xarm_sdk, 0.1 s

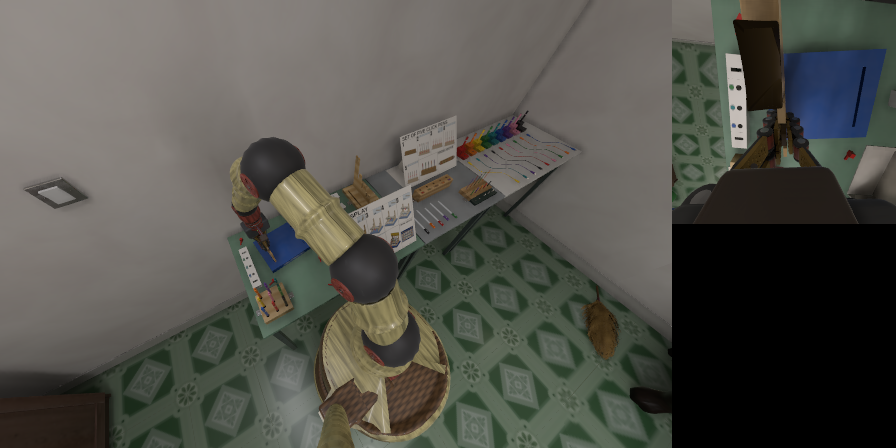R 612 122 108, 1 1 -100, 6 -100 0, 5. Camera 38 152 969, 46 -33 -82, -58 -82 0
arm.set_servo_cartesian([612.3, 122.0, 108.5, -179.7, -0.5, 3.3])
arm.set_gripper_position(32)

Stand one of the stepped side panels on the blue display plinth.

arm.set_servo_cartesian([611.4, 121.8, 105.7, -179.7, -0.5, 3.3])
arm.set_gripper_position(0)
